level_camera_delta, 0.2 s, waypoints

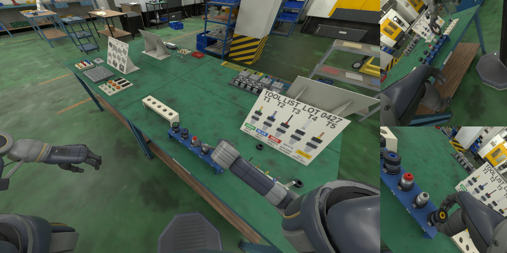R 139 569 301, 0 100 1, 38 -1 92, 37, tips 14 21 125, 25 72 125, 5 73 125, -10 43 56, -22 41 51. L -399 488 196, 0 100 0, -94 0 -34, 40, tips 15 -19 124, 24 -74 125, 7 -74 125, -10 -40 66, -21 -39 60. Base. Camera 713, 0 76 64, 100 0 0

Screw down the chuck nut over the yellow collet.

R499494499499495500505t500497500i500504500m500504500r500500500l500500500 L500500500500500500501t500500500i500500500m500500500r500500500l500500500 B500500500
